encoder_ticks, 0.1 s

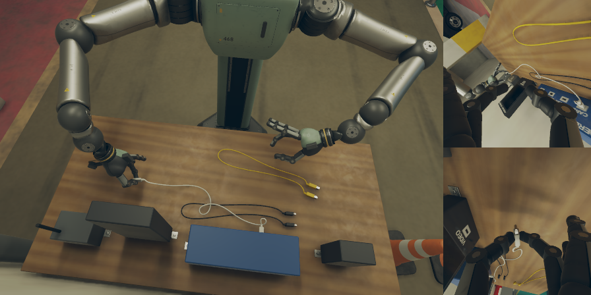R joints 91 57 -96 82 -70 15 -74, 604 -339 906, 13 32 -94, -97 -17 -19, 2, tips 0 -11 144, 23 83 143, 0 9 147, -23 83 143. L joints 67 75 -77 118 -36 29 14, 476 149 989, 11 -86 -49, 65 44 -62, 27, tips 0 23 145, 23 -101 131, 0 -22 146, -23 -101 131. Torso joints 711. Base. Camera 876 -22 1724, -47 -2 -88, -10 99 2
3085,2697,952,2983,1256,2216,1205,2,0,-11,144,23,83,143,0,9,147,-23,83,143,2814,2900,1172,3391,1639,2373,2203,27,0,23,145,23,-101,131,0,-22,146,-23,-101,131,711,0,0,2048

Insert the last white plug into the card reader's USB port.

3058,2744,988,3149,1334,2164,1247,0,0,16,128,23,83,143,0,-32,115,-23,83,143,2822,2858,1161,3407,1650,2333,2227,27,0,23,145,23,-103,128,0,-22,146,-23,-103,129,711,0,0,2048
